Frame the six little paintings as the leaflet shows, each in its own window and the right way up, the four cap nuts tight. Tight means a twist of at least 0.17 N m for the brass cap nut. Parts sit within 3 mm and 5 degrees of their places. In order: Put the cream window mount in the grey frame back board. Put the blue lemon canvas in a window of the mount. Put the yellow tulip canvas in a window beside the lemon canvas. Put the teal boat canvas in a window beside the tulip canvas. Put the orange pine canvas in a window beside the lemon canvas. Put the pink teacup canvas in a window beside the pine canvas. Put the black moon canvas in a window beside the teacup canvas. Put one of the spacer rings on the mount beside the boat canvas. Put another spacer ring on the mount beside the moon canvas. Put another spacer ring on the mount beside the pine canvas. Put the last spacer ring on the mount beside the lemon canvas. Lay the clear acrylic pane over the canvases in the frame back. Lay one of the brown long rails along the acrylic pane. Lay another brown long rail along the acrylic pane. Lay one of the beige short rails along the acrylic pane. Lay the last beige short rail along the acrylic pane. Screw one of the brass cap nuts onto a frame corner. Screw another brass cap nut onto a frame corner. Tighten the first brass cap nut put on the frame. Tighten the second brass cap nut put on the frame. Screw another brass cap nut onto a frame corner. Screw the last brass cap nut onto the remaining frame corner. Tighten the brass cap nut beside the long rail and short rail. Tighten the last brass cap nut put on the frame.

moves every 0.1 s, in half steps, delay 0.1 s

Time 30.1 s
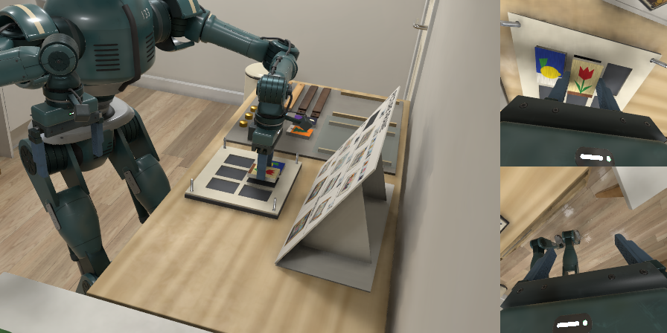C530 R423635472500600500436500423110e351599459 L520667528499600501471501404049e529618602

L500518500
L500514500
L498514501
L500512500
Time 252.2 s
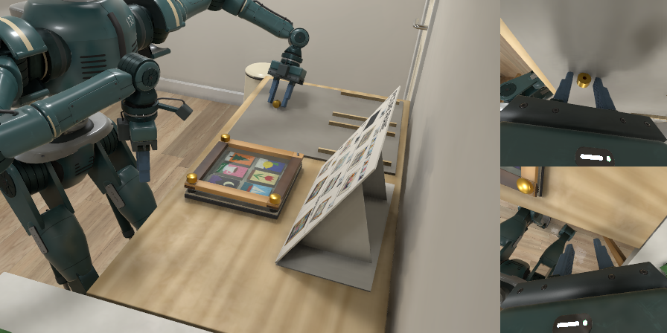C530 R455644482501600499528499404037e401604430 L532671643477590464585501448039e477593672

L500500500550500470500
L499500502550500470500
L500500500549500468500e492492502
L500500500550500470500
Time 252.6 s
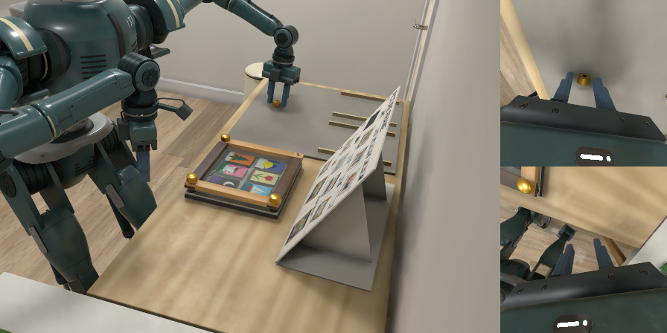C530 R455644482501600499528499404037e401604430 L533671643498600500585501448039e471588674

L502502499546500471500
L501502502545500473500
L501500502541500475500
L502500501537500477500
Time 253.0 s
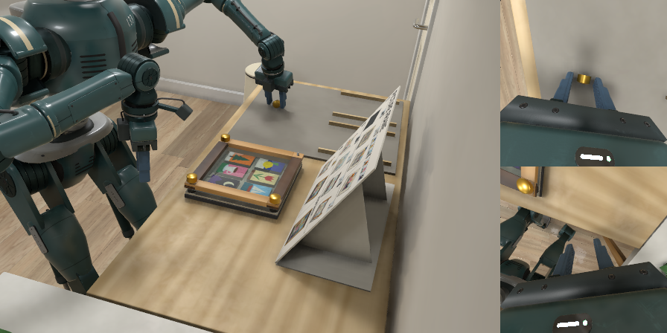C530 R455644482501600499528499404037e401604430 L532671643519592534585501448039e474589673

L502502501532500481500
L500502500525500485500
L500500500514500490500
hold
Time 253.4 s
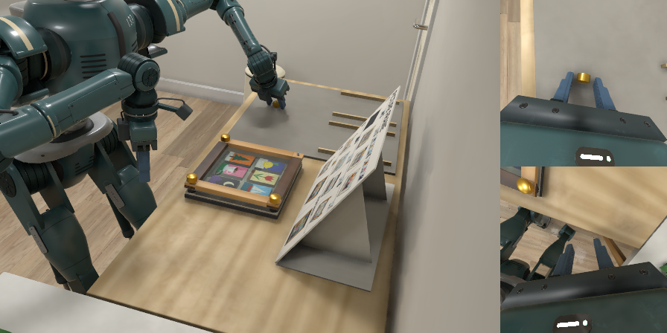C530 R455644482501600499528499404037e401604430 L533671643532578554585501448039e480593670

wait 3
L500500500
hold
hold
L500502500
hold
L498504501
